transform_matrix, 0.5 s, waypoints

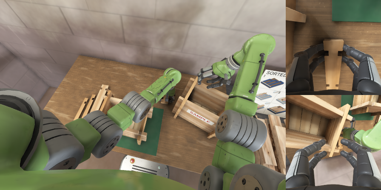R 552 -209 275, 0 34 -94, 0 94 34, 38, tips 18 -27 147, 18 27 146, -18 27 147, -18 -27 146. L 559 -42 15, 0 0 -100, 1 100 0, 44, tips 18 29 146, 18 -30 146, -18 -30 146, -18 30 146. Base. Head 13 60. Camera 100 13 827, 48 11 -87, 22 -97 0
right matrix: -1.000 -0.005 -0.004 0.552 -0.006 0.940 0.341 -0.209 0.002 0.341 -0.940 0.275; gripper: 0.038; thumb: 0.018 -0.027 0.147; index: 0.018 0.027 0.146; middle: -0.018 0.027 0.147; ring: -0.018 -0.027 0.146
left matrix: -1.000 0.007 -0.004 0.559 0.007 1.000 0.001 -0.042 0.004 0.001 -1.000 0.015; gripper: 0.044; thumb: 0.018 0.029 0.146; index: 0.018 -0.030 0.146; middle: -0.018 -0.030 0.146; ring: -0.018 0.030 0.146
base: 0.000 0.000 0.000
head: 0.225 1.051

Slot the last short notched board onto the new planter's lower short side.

right matrix: -1.000 -0.002 -0.001 0.563 -0.002 0.832 0.555 -0.133 -0.001 0.555 -0.832 0.258; thumb: 0.018 -0.027 0.146; middle: -0.018 0.027 0.146
left matrix: -1.000 0.001 -0.004 0.548 0.001 0.991 -0.137 -0.023 0.004 -0.137 -0.991 0.078; gripper: 0.029; thumb: 0.018 0.015 0.142; index: 0.018 -0.008 0.140; middle: -0.018 -0.008 0.140; ring: -0.018 0.007 0.140
